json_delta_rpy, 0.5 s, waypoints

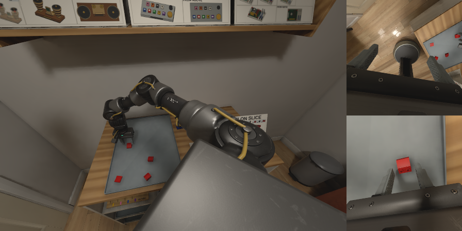R 609 -265 49, -1 0 -100, 76 65 0, 46. L 586 186 483, 0 0 -100, 0 -100 0, 110. Base. Head -54 41. Camera 99 -68 690, 44 -61 -66, -81 -58 0

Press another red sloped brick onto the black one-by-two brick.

{"right": {"position": {"x": 0.1, "y": -0.7, "z": -22.4}, "rotation": {"roll": 0.0, "pitch": -0.1, "yaw": -0.1}}, "left": {"position": {"x": -0.1, "y": -0.2, "z": 0.0}}, "head": {"pan": 0.1, "tilt": 0.0}}
